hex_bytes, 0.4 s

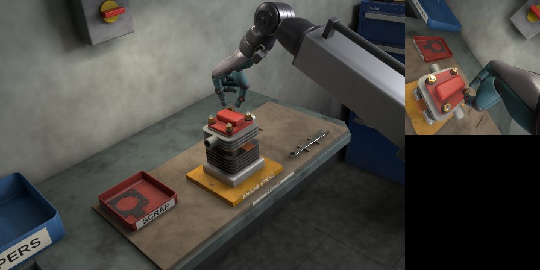R 19 452 883, 1 100 0, -93 1 36, 6, tips 16 28 121, 16 63 122, 7 36 86, -9 31 78, -18 32 70. Base. Camera 658, -6 52 85, 99 11 0

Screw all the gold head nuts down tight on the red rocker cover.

80380187A800800800E5B7FA7F180D7FA83080680080080080080780C7FD80480F800800800
